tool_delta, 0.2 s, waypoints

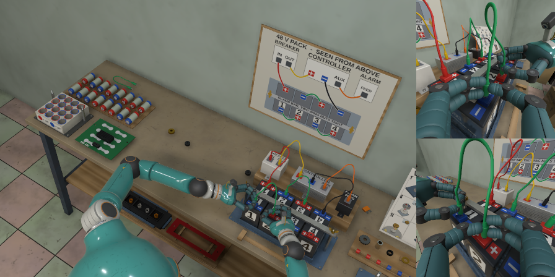R 326 1440 994, -16 29 95, 98 -9 19, 3, tips 0 -12 128, 12 8 130, -12 9 130. L 263 1441 1032, 97 22 -5, -5 1 -100, 3, tips 0 12 131, 12 -7 131, -12 -10 132. Base. Camera 1603, 4 73 68, 100 -5 0

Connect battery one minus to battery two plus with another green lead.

R489499504500500500497t500521484i500480486m500480487 L488500503500500500497t500480485i500515490m500519488 B500500500
